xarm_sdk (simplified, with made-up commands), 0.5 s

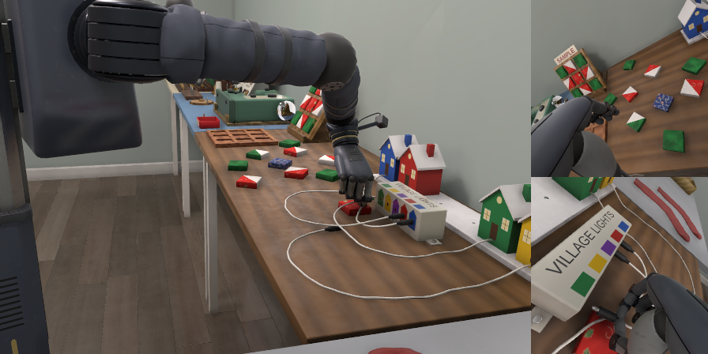R 595 -152 24, 4 6 -100, -32 -94 -7, 0, tips 17 37 106, 19 52 108, 6 45 63, -10 43 56, -22 41 51. L 506 343 256, 0 0 -100, -100 0 0, 96, tips 15 12 123, 21 -106 124, 4 -106 125, -13 -107 122, -28 -104 102. Camera -150 -888 412, 53 79 -30, 83 -55 2
right.set_servo_cartesian([595.3, -152.2, 24.2, -175.9, -1.3, -19.0])
right.set_gripper_position(0)
right.move_thumb(16.9, 37.4, 105.8)
right.move_index(19.3, 51.6, 107.8)
right.move_middle(6.2, 44.6, 63.1)
right.move_ring(-10.4, 43.3, 55.7)
right.move_little(-22.0, 41.5, 51.2)
left.set_servo_cartesian([505.7, 343.1, 255.9, 179.9, 0.0, -90.0])
left.set_gripper_position(850)
left.move_thumb(15.1, 12.0, 123.1)
left.move_index(21.1, -105.7, 124.2)
left.move_middle(4.0, -106.2, 125.3)
left.move_ring(-12.5, -106.9, 121.5)
left.move_little(-28.1, -104.4, 102.2)

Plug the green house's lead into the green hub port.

right.set_servo_cartesian([606.5, -160.7, 23.8, -175.9, -1.3, -19.1])
right.move_thumb(20.5, 58.3, 91.8)
right.move_index(23.3, 32.7, 93.2)
right.move_ring(-10.6, 43.6, 55.4)
right.move_little(-21.2, 40.6, 51.9)
left.set_servo_cartesian([505.7, 343.0, 256.0, 180.0, 0.0, -89.9])
